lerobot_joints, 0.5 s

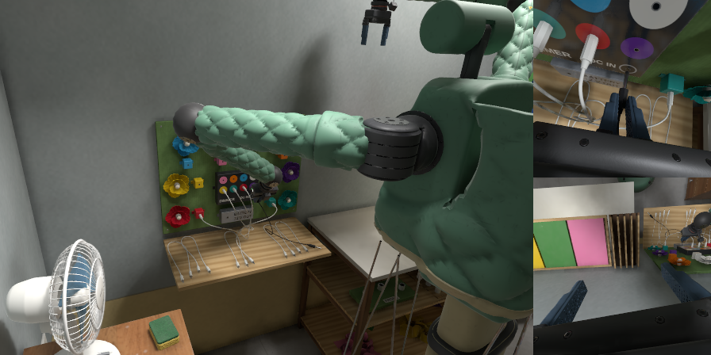R joints -18 135 40 101 -46 93 -144, 660 -339 883, 0 0 -100, 0 100 0, 110. L joints 90 33 -126 106 31 -50 -83, 808 103 192, 61 -9 -79, -15 -99 0, 12. Torso joints 902. Base. Camera -402 910 906, 76 -53 -38, -56 -83 5
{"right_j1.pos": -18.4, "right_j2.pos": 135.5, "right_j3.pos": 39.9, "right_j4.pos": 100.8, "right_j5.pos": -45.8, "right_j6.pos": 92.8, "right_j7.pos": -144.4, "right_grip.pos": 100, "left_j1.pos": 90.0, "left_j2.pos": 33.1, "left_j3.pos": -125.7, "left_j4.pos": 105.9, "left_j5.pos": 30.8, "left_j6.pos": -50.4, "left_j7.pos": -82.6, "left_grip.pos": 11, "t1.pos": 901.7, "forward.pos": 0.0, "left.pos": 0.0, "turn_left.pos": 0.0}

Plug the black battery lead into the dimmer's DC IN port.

{"right_j1.pos": -18.4, "right_j2.pos": 135.5, "right_j3.pos": 40.0, "right_j4.pos": 100.8, "right_j5.pos": -45.8, "right_j6.pos": 92.8, "right_j7.pos": -144.4, "right_grip.pos": 100, "left_j1.pos": 90.0, "left_j2.pos": 32.0, "left_j3.pos": -125.5, "left_j4.pos": 103.3, "left_j5.pos": 32.3, "left_j6.pos": -49.0, "left_j7.pos": -83.9, "left_grip.pos": 0, "t1.pos": 901.7, "forward.pos": 0.0, "left.pos": 0.0, "turn_left.pos": 0.0}
